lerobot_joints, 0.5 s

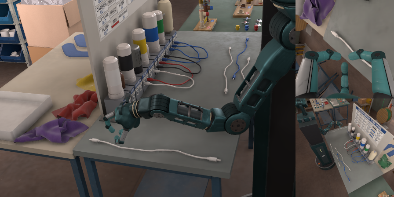R joints 64 25 93 -35 -50 -148, 265 -569 62, -1 -57 -82, 1 82 -57, 22, tips 0 -19 136, 17 10 136, -17 10 136. Torso joints 621. Base. Camera 1225 36 850, -78 -37 -50, -36 92 -12
{"j1.pos": 63.5, "j2.pos": 24.7, "j3.pos": 93.0, "j4.pos": -35.4, "j5.pos": -50.3, "j6.pos": -148.0, "grip.pos": 15, "thumb_x.pos": 0.0, "thumb_y.pos": -18.8, "thumb_z.pos": 136.5, "index_x.pos": 16.9, "index_y.pos": 9.8, "index_z.pos": 136.1, "middle_x.pos": -16.9, "middle_y.pos": 9.7, "middle_z.pos": 136.0, "t1.pos": 620.8, "forward.pos": 0.0, "left.pos": 0.0, "turn_left.pos": 0.0}

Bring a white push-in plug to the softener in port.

{"j1.pos": 65.2, "j2.pos": 29.5, "j3.pos": 84.3, "j4.pos": -36.0, "j5.pos": -46.5, "j6.pos": -146.3, "grip.pos": 15, "thumb_x.pos": 0.0, "thumb_y.pos": -18.5, "thumb_z.pos": 136.6, "index_x.pos": 16.8, "index_y.pos": 10.2, "index_z.pos": 136.0, "middle_x.pos": -17.5, "middle_y.pos": 10.0, "middle_z.pos": 136.0, "t1.pos": 621.1, "forward.pos": 0.2, "left.pos": 0.0, "turn_left.pos": 0.0}
